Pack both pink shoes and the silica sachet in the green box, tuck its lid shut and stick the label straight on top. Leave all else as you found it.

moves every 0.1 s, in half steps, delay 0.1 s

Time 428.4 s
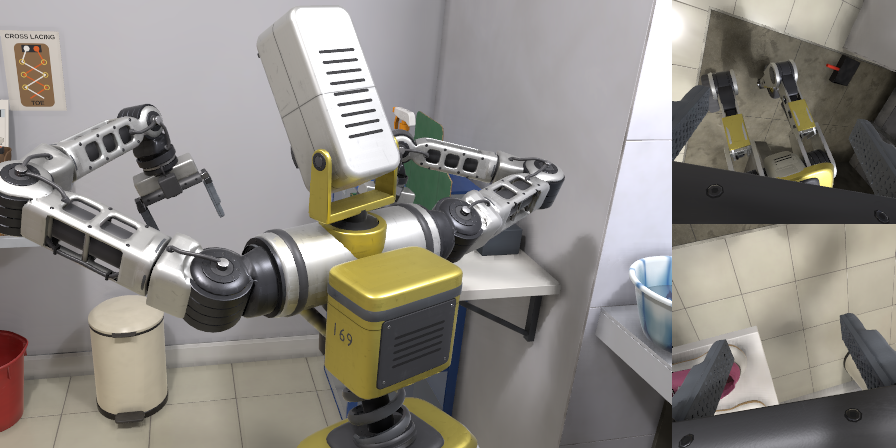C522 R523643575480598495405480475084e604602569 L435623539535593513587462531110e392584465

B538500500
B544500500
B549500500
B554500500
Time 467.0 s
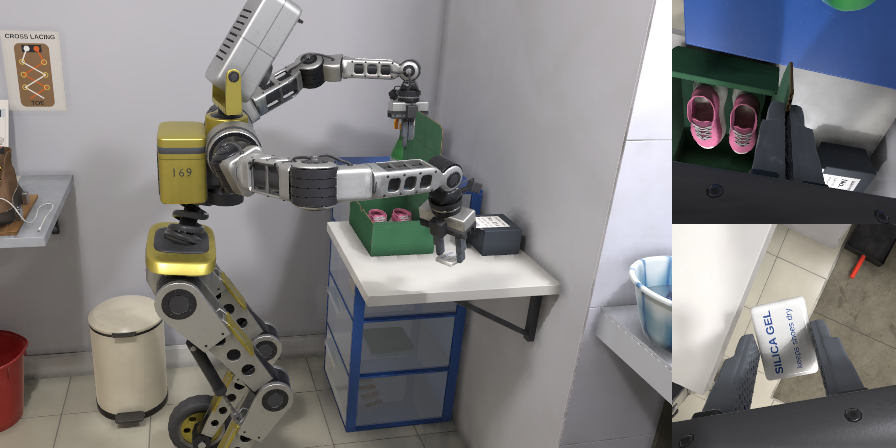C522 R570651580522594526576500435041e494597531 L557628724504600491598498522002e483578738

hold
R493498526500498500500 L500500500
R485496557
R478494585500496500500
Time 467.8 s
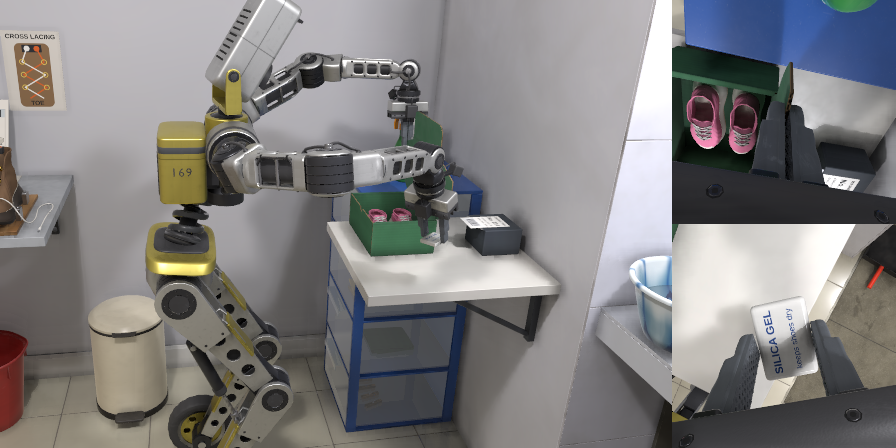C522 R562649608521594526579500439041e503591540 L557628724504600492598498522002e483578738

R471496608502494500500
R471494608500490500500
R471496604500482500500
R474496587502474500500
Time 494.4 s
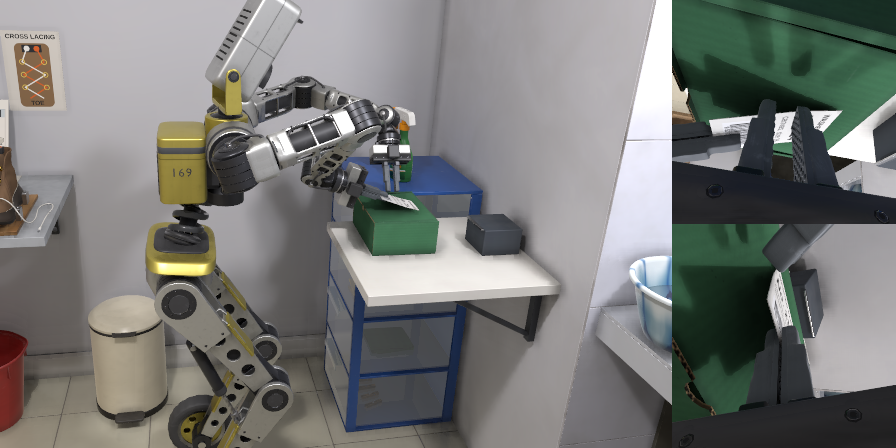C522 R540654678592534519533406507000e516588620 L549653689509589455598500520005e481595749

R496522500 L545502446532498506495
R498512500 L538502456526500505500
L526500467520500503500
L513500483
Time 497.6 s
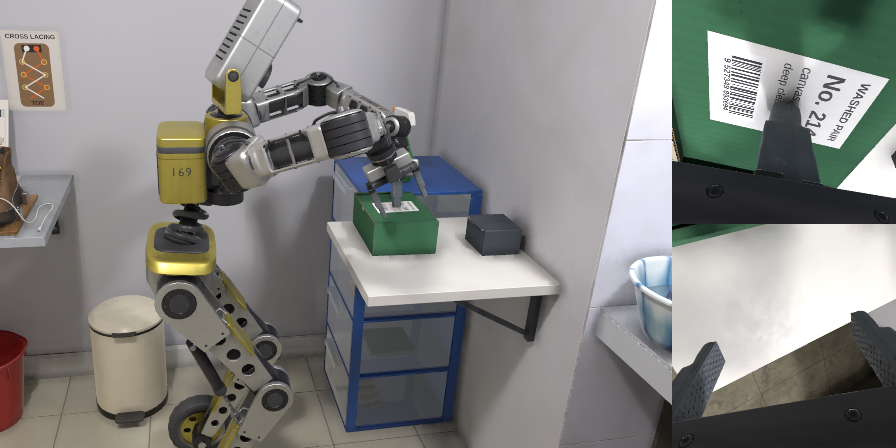C522 R548640626541591509589458518100e507578552 L548659677506596474598500521000e490591735

L496480498
R500500500498500500500 L466480492e487474511
L437496487
L452516492
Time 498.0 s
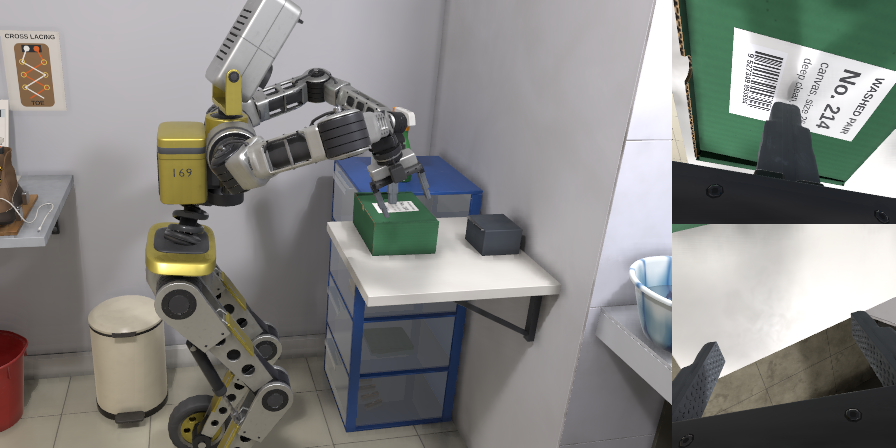C522 R549640625540591508589459519100e507578552 L541656675506596474598500521000e487587738

L484528497
L500522500
L500508500
hold
hold
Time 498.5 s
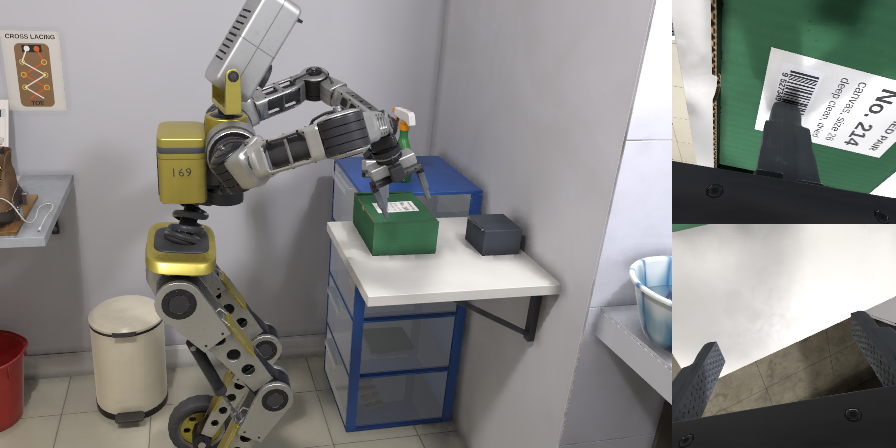C522 R549640625540591508589459519100e507578552 L539659675506596474598500521000e487588739

hold
hold
R504500500
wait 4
L498482504502502502510
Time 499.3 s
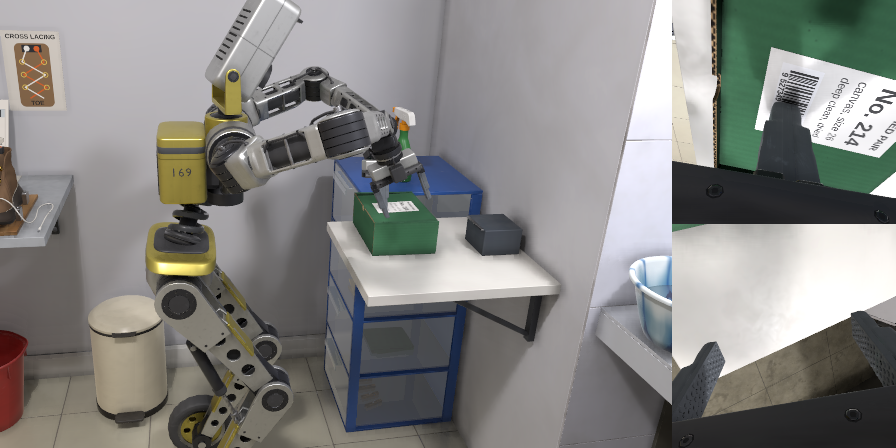C522 R549640625540591508589459519100e507578552 L539659675506596474598500521000e487588739

L495456514502502502523
L486446543
L474454575500500500522
L469462594e435488565
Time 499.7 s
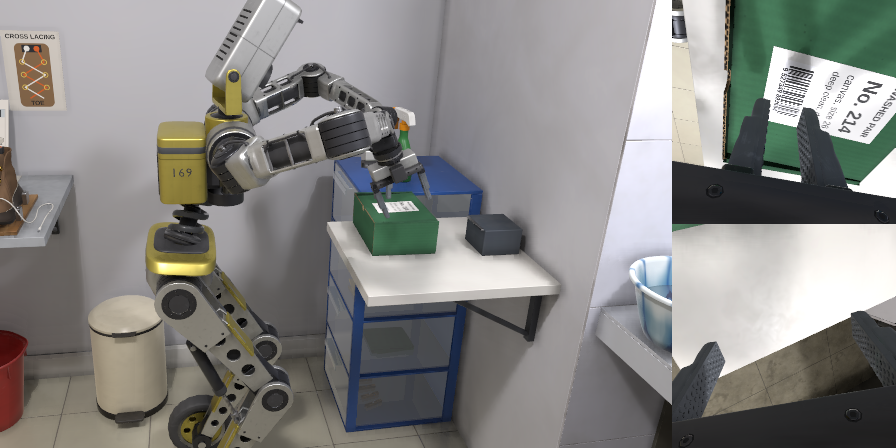C522 R549640624540591508589459519100e507578552 L536651682505597475598500520037e480585746

L465466596500500500522e431492562
L465468596e429498558
L467468596500500500521e431504552
L467468594e432508545
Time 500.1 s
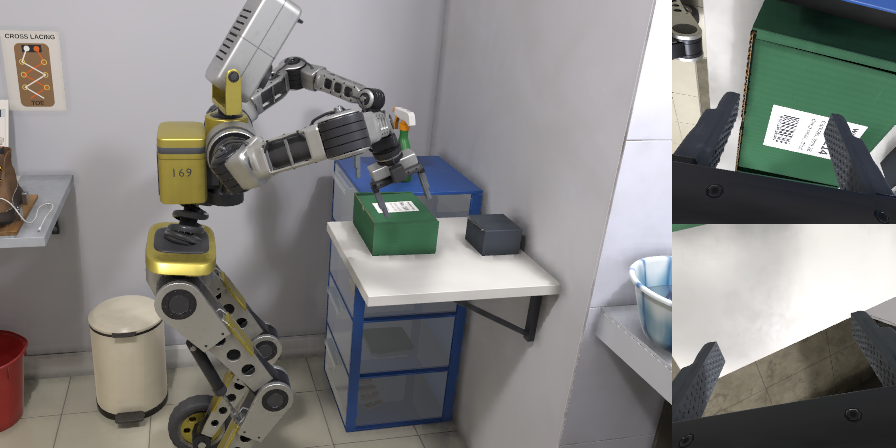C522 R549640625540591508589459519100e507578552 L529643703506597475598499520081e465584759

L468470590500500502511e438510537
L474474575e449508527
L481482555
L490490531
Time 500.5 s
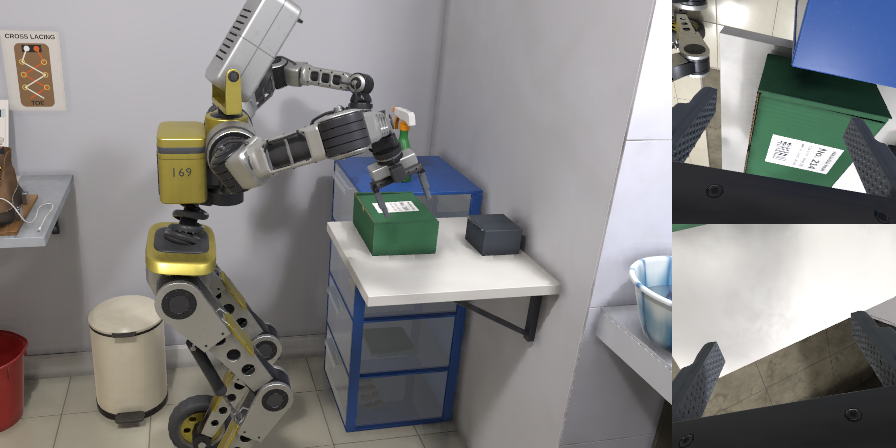C522 R549640625540591508589459519100e507578552 L522637720505596474598500520099e453586765

hold
hold
hold
hold
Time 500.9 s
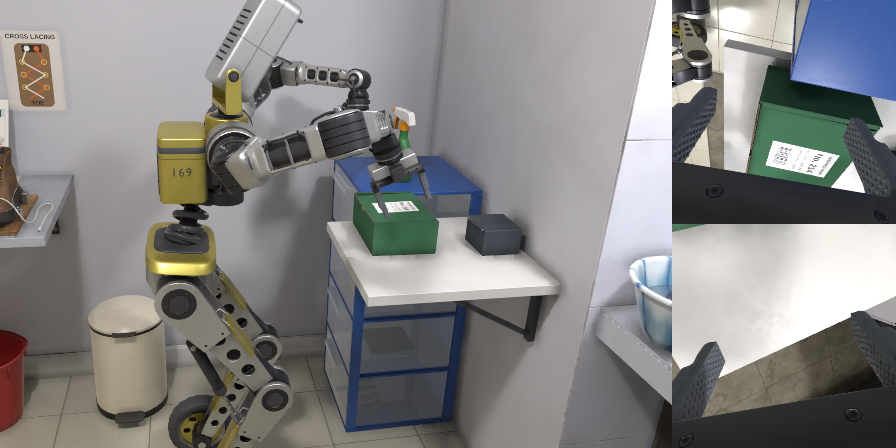C522 R549640625540591508589459519100e507578552 L522636723505597475598500520099e453586765

hold
hold
hold
hold
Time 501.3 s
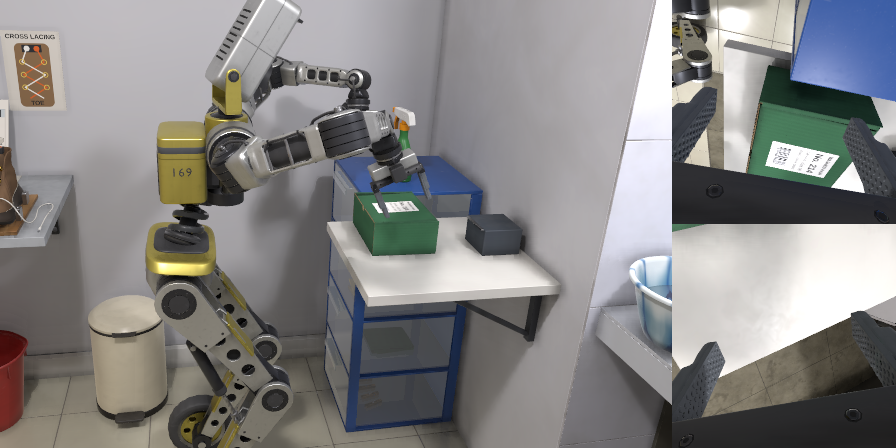C522 R549640625540591508589459519100e507578552 L522636723505597475598500520099e453586765

hold
hold
hold
hold
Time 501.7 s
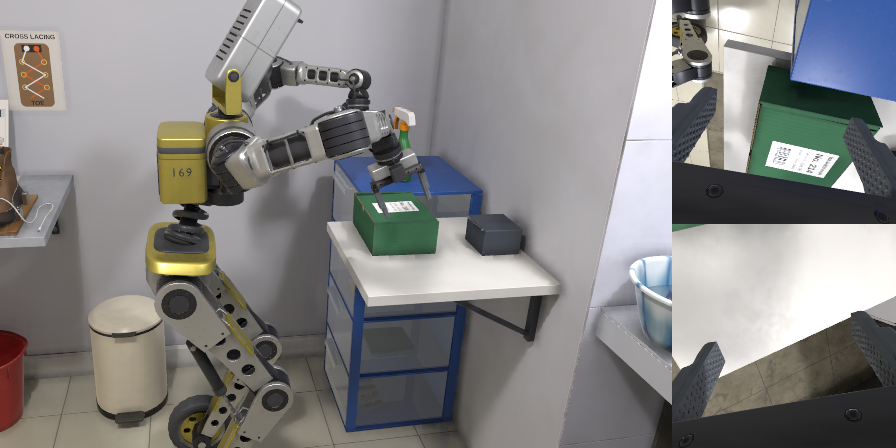C522 R549640625540591508589459519100e507578552 L522636723505597475598500520099e453586765

done
